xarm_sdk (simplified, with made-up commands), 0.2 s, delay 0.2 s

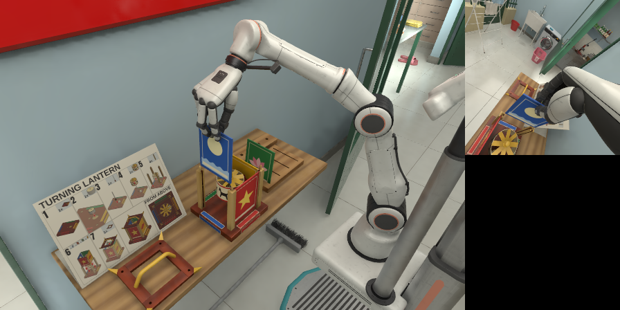R 483 384 408, 0 7 -100, -7 100 7, 0, tips 21 55 177, 34 75 178, 9 76 177, -14 61 80, -31 60 72. Base. Camera -145 899 948, 58 -54 -61, -66 -75 3
arm.set_servo_cartesian([482.9, 383.8, 407.6, 175.9, 0.5, -176.2])
arm.set_gripper_position(0)
arm.move_thumb(21.4, 55.2, 176.5)
arm.move_index(34.1, 74.8, 178.4)
arm.move_middle(8.9, 76.3, 177.3)
arm.move_ring(-14.3, 61.2, 79.5)
arm.move_little(-31.3, 59.6, 72.4)
base.move(0.0, 0.0, 0.0)

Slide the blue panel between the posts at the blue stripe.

arm.set_servo_cartesian([482.7, 383.8, 388.6, 175.9, 0.6, -176.2])
arm.move_thumb(23.3, 69.7, 172.0)
arm.move_index(32.0, 66.5, 175.4)
arm.move_middle(7.9, 70.7, 174.4)
arm.move_ring(-14.4, 61.5, 79.2)
arm.move_little(-30.8, 59.5, 72.4)
base.move(0.1, 0.1, 0.0)
